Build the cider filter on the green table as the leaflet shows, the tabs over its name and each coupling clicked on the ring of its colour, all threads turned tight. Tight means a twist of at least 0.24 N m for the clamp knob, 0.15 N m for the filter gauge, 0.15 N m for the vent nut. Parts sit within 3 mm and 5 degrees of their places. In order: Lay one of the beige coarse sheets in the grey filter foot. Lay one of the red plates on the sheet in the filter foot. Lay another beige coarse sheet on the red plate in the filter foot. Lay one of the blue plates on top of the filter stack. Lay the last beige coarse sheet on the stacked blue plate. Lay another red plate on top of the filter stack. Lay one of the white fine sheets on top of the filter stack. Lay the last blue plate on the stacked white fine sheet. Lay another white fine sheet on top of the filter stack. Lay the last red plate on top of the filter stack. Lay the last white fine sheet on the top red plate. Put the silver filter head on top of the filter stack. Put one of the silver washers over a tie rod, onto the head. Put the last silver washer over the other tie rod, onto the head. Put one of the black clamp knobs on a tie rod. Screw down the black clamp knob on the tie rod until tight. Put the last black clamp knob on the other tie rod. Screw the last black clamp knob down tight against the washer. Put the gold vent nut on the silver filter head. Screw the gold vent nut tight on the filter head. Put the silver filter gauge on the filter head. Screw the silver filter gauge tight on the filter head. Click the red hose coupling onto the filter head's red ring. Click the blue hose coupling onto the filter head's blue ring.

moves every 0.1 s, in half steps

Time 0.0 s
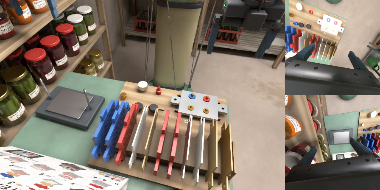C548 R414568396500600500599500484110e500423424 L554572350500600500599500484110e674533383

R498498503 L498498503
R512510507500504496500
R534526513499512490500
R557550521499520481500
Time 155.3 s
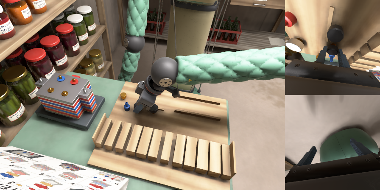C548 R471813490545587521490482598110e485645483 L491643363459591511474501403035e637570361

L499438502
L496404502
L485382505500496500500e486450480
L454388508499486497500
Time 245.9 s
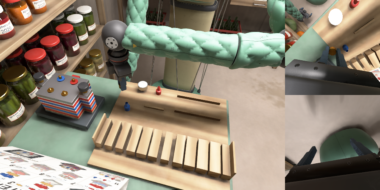C548 R471813490545587521490482598110e484645485 L476627378500600500546500411023e601571360

L466382492500404500500e454486499
L431408484500396500500e423494509
L403438477500392500500e397500519
L382464472500392500500e379504530
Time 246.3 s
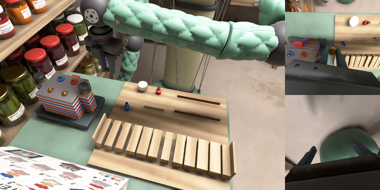C548 R471813490545587521490482598110e484645485 L463608375500600501593500463023e587569361

L373474469498392499500e372502538
L373478469497394501500e369498545
L372478470497394501500e367492551
L379482470497394501500e371486556
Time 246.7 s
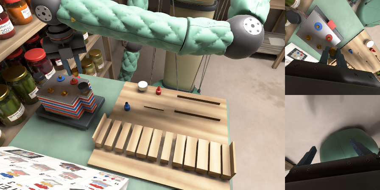C548 R471813490545587520490482598110e484645484 L437603368501600501593499538023e561568370

L387492472497394501500e377484561
L412514477496400502500e403496557
L442536485496410502500e432510551
L473546491499432502500e460520537
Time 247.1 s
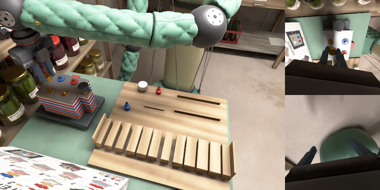C548 R471813490545587520490482598110e484645484 L417606363501600500546499589023e542568380

L491538495499454502500
L501522498499476502500
hold
hold
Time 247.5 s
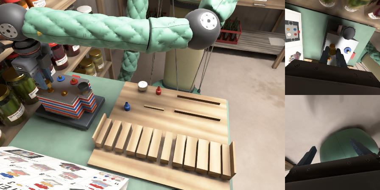C548 R471813490545587521490482598110e484645484 L416611363500600500526500597023e540571383

L501474503
L505448503
L519430506500510500500
L542438510500524500500
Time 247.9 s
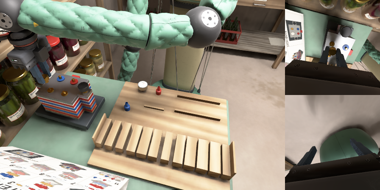C548 R471813490545587520490482598110e484645484 L417604363500600500528500596023e541569381

L577470519500546500500e561504461
L605510526500564500500e592524456
L621534530501576498500e609536459
L622538533501578498500e610534464
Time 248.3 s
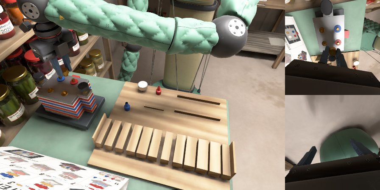C548 R471813490545587521490482598110e484645484 L435603368499600499564501577023e560573372

L618538531501576498500e608526468
L618538531501574498500e611520471
L617546532501574498500e611518476
L613552532503572499500
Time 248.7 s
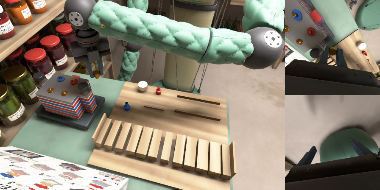C548 R471813490545587521490482598110e484645485 L459612374499600499594501534023e583577366

L598568526503562499500
L580586521501550498500
L552600514501532498500
L528600507500518500500e529532514
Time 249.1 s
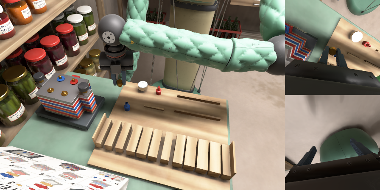C548 R471813490545587521490482598110e484645485 L475628378500600500600500499023e600583366

L511584504
L503558502500502500500
L502530504
hold
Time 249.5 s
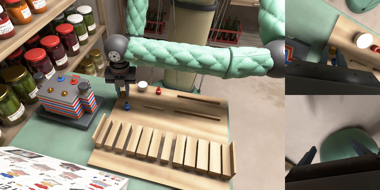C548 R471813490545587521490482598110e484645485 L476642379500600501600500496023e602588369

hold
hold
hold
L502500501
L502504501
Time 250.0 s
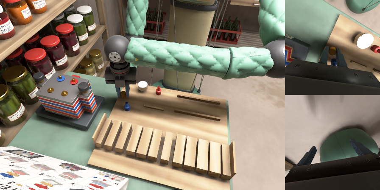C548 R471813490545587521490482598110e484645485 L476643379500600500600500496023e602588369

L502506501
L502504501
L502504501
L502504501
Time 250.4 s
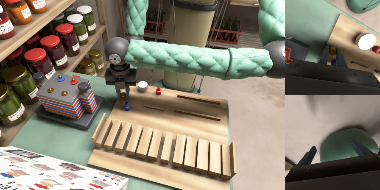C548 R471813490545587521490482598110e484645485 L476644378500600500600500496023e602589369

L502502501
hold
L502496501
hold
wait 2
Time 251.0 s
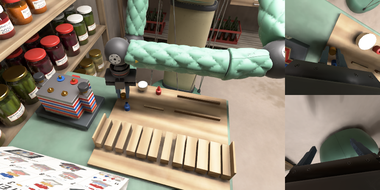C548 R471813490545587521490482598110e484645485 L476644378500600500600500496023e602589369

hold
hold
L501496503500500500513
L502492501
L502468501
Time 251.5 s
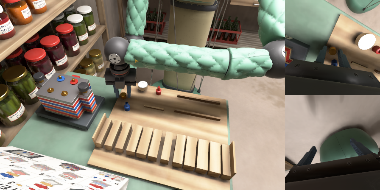C548 R471813490545587520490482598110e484645485 L476643378500600500600500496036e602589369

L502438501499498502500
L502406501499488502500
L500384500500474500500e485464482
L485370494500460500500e467460481
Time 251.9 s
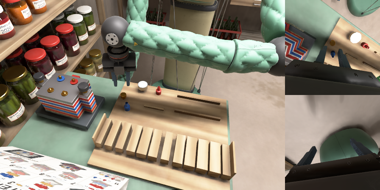C548 R471813490545587521490482598110e484645485 L476624378500600500600500508036e601584366

L466374483500448500510e448454482
L432404461501434498500e423440481
L404438445501424498500e403444493
L387462435500420500500e388464510
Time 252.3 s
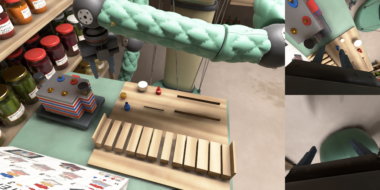C548 R471813490545587521490482598110e484645485 L460606369500600501585499553046e587572363

L394478439499426502500
L425498457497446501500
L458514476497470501500
L487514490499488502500
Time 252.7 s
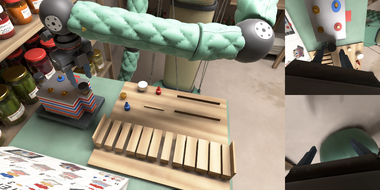C548 R471813490545587521490482598110e484645485 L446607361500600500563500578046e571571367

hold
hold
L503500502
hold
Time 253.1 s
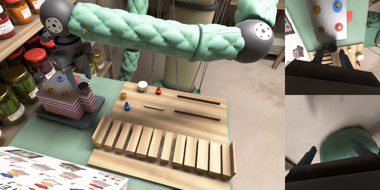C548 R471813490545587520490482598110e484645485 L446607361500600500562500578046e571572367

L502498501
hold
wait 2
L503510499
L503524499
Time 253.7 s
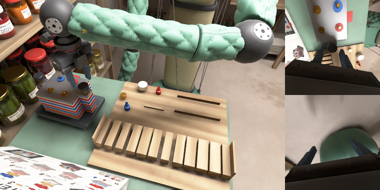C548 R471813490545587520490482598110e484645485 L446608361500600500562500578046e571572367

L504530500
L504526500
L504514500
L503502502500500500482
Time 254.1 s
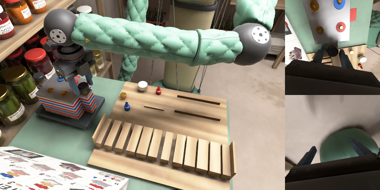C548 R471813490545587521490482598110e484645485 L446614360500600500562500578046e572575368

hold
hold
hold
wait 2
L503498502500502500500
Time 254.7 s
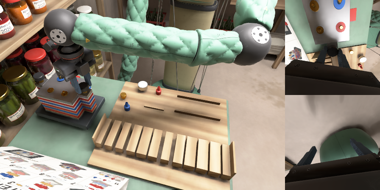C548 R471813490545587521490482598110e484645485 L446614360500600500562500578033e572575368

L503498502500514500500
L503498502500528500500e494484494
L502498501500536500500
L502498501500538500500
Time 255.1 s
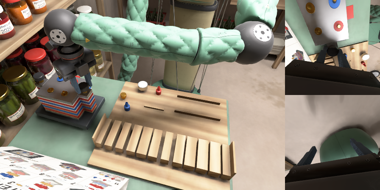C548 R471813490545587521490482598110e484645485 L447614360500600500571500570034e572573367

L503498502499528502500
L503498502
hold
hold
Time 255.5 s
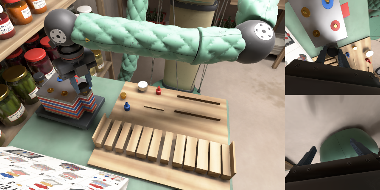C548 R471813490545587521490482598110e484645485 L446614360500600500578500562035e572572367

L503496502500486500500
L503496502500464500500
L503496502500446500500
L503496502500440500500e490518513
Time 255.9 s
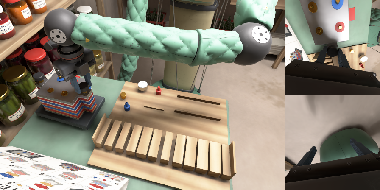C548 R471813490545587520490482598110e484645485 L446614361500600500561500579034e572574368

L503498502500438500500
L504498500500438500500
L504498500500456500504
hold
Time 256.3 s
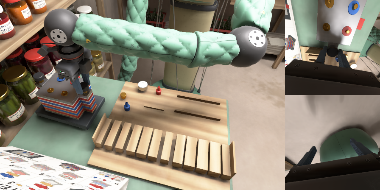C548 R471813490545587520490482598110e484645485 L446614361500600500534500594035e571578370

hold
hold
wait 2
L503498502498522499510
L503498502498550499509e497476489
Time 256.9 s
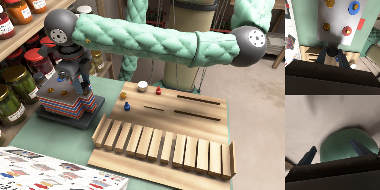C548 R471813490545587521490482598110e484645485 L446614361500600500537500593035e571577370

L502496501500584500500
L502496501500604500500
L503496502500614500500e498462483
L503496502500614500500
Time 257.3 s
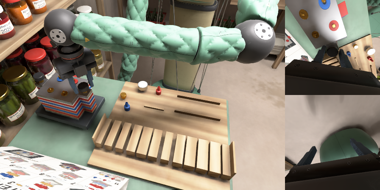C548 R471813490545587521490482598110e484645485 L446614361500600500587500549044e572570366

L503494499500616500500
L502496501502616501500e495466488
L502496501500616500500
L503496502500616500500
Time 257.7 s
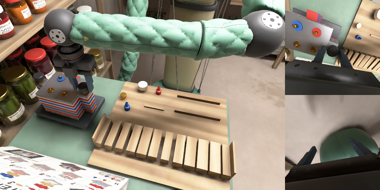C548 R471813490545587521490482598110e484645485 L446614360500600500595500470044e573563363

L503496502500616500500e493472492
L503496502500614500500
L503496502500618500500
L502496501500614500500e490472494
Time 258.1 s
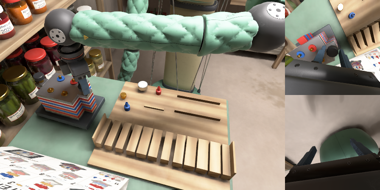C548 R471813490545587520490482598110e484645485 L447614361500600500542500409044e573557361

L502496501500614500500
L502496501500616500500
L503498502500616500500e490478497
L503496502500616500500
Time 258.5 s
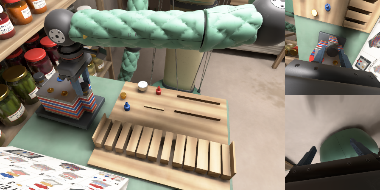C548 R471813490545587520490482598110e484645484 L446614361500600500464500407044e573552359

L502494501500616500500
L503498502500616500500
L502496501500616500500e491482500
L503496502500616500500
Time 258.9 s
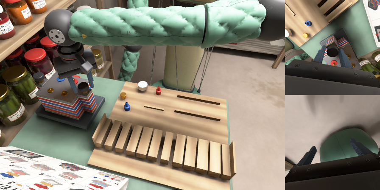C548 R471813490545587521490482598110e484645485 L446614360500600500407500463044e572547358

L503496502500614500500
L503498502500616500500e493490500
L502496501500616500500
L502496501500614500500e490488501
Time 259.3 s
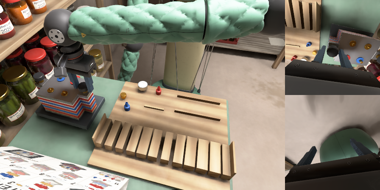C548 R471813490545587520490482598110e484645485 L446614360500600500409500542044e572543358

L503496502500596500500
L503496502499572502500
L503498502500540500500
L502496501500516500460
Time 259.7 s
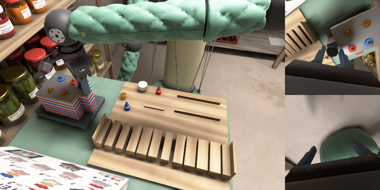C548 R471813490545587521490482598110e484645485 L447614361500600500444500583044e572542357

L502496501500502500460
L503496502500500500460
L503498502500500500490
L503498502500500500490
L503500502500500500490
L503502502
L503506502
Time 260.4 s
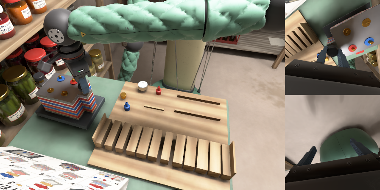C548 R471813490545587520490482598110e484645485 L446614360500600500445500584033e572542357

L503510502e491506504
hold
hold
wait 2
L503510502500492500500
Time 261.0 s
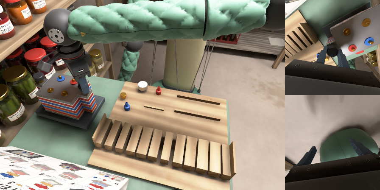C548 R471813490545587520490482598110e484645485 L446614360500600500445500584033e571541357

L503510502500484500500
L503510502500476500500
L503510502500474500500
L503510502500478500500
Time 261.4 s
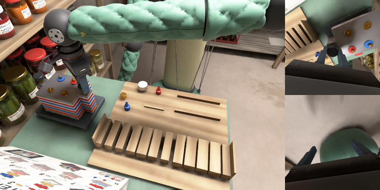C548 R471813490545587520490482598110e484645485 L446614360500600500438500578033e571541357

L503510502500482500500
L503510502500486500500
L503510502500486500500
L503510502500486500500
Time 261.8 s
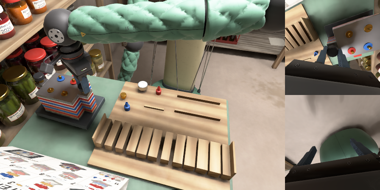C548 R471813490545587520490482598110e484645485 L446614360500600500433500574033e571542357

L503510502500486500500
L503510502500488500500
L503510502500488500500
L503510502500488500500
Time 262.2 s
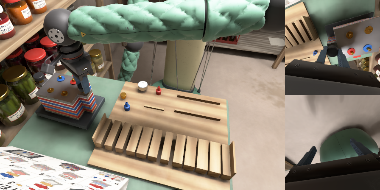C548 R471813490545587520490482598110e484645485 L446614360500600500430500571033e571542357

L503510502500486500500
L503510502500486500500
L503510502500488500500
hold
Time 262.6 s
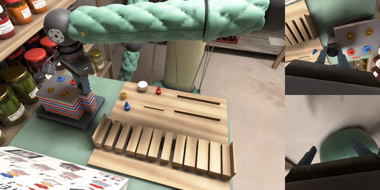C548 R471813490545587520490482598110e484645485 L446614360500600500426500568033e571542358

hold
L503510502500470500500
L503510502500446500500e497516505
L503510502500428500500e497518505
